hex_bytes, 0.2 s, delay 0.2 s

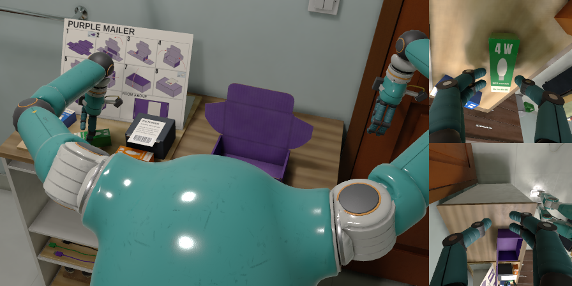R 449 771 1009, -12 99 2, -23 -1 -97, 30, tips 0 -24 145, 12 23 147, -12 23 147. L -344 937 1143, -25 96 -7, 27 0 -96, 49, tips 0 33 146, 12 -32 147, -12 -33 146. Base. Camera 995, 2 64 76, 100 -4 0

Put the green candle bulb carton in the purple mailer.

800800800800800800C2B800800800800800800800800800800800800800800800A7B8007C38008008438038008457FD800800800
